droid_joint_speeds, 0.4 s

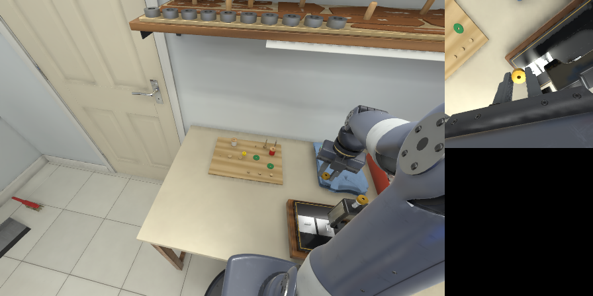R joints 16 18 98 0 64 4, 420 -101 254, 0 0 -100, -33 -94 0, 24. Torso joints 542. Base. Camera 18 169 766, 65 13 -74, 20 -98 0

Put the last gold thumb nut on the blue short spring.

[0.58, -0.16, -0.12, 0.00, 0.27, -1.06, 0.83, 0.000, 0.000, 0.000, 0.000]
